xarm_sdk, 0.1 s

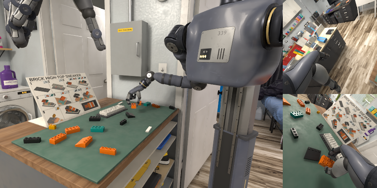R 115 -559 73, 4 1 -100, 86 -51 3, 27, tips 15 26 124, 24 68 125, 6 69 125, -9 41 60, -21 40 55. L 606 53 398, 0 0 -100, -100 0 0, 96, tips 15 12 123, 21 -106 124, 4 -106 125, -13 -107 122, -28 -104 102. Base. Camera 651 352 371, -54 -82 -21, -84 54 2
right.set_servo_cartesian([114.7, -559.3, 72.5, 178.2, -1.4, 59.3])
right.set_gripper_position(237)
right.move_thumb(14.7, 26.4, 124.2)
right.move_index(24.1, 67.8, 125.5)
right.move_middle(6.5, 68.5, 124.9)
right.move_ring(-9.5, 40.6, 60.0)
right.move_little(-21.1, 39.5, 54.6)
left.set_servo_cartesian([606.0, 53.4, 398.3, -180.0, 0.0, -90.0])
left.set_gripper_position(850)
left.move_thumb(15.1, 12.0, 123.1)
left.move_index(21.1, -105.7, 124.2)
left.move_middle(4.0, -106.2, 125.3)
left.move_ring(-12.5, -106.9, 121.5)
left.move_little(-28.1, -104.4, 102.2)
base.move(0.0, 0.0, 0.0)

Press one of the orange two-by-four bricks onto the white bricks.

right.set_servo_cartesian([170.4, -583.2, 76.9, 176.7, -2.0, 45.0])
right.set_gripper_position(104)
right.move_thumb(15.7, 35.9, 122.2)
right.move_index(23.1, 61.3, 123.9)
right.move_middle(6.1, 64.1, 123.4)
right.move_ring(-10.0, 40.6, 58.2)
right.move_little(-20.8, 39.9, 53.1)
left.set_servo_cartesian([606.5, 53.2, 397.8, -180.0, 0.0, -90.0])
base.move(-0.2, 0.0, 0.0)
